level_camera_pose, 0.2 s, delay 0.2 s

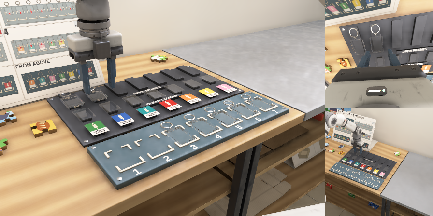R -143 281 633, 1 100 -1, 84 0 54, 51. Camera 317, 1 47 88, 100 -2 0
R464570408501600499584500554051

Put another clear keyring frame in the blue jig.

R461573411500600500584500554051
